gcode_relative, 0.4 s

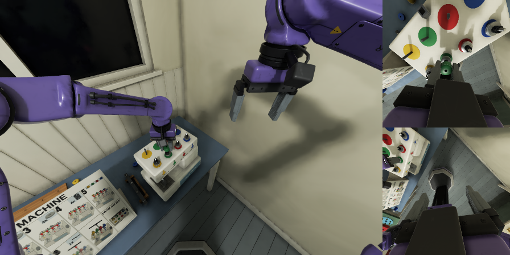R 388 -169 1267, 0 0 -100, 0 -100 0, 94. L 491 97 1011, 0 0 -100, -2 -100 0, 28. Base. Camera 132 -2 1465, 73 -2 -68, -3 -100 0

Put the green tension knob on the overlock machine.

T2 G91 G1 X-0.7 Y-0.4 Z-0.3 A0.0 B0.0 C-46.9 S17.7
